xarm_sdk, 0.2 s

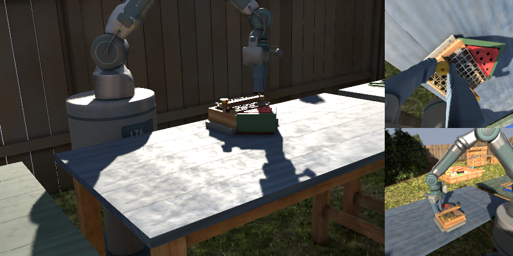R 456 342 889, 5 -13 -99, 37 -92 14, 27. Base. Camera 1367 -916 1191, -68 68 -28, 71 70 -5
arm.set_servo_cartesian([455.9, 342.4, 889.2, 172.0, 0.4, 21.9])
arm.set_gripper_position(254)
base.move(0.0, 0.0, 0.0)

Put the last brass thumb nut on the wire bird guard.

arm.set_servo_cartesian([456.2, 342.0, 884.8, 172.1, 0.4, 21.9])
arm.set_gripper_position(1)
base.move(0.1, 0.0, 0.0)
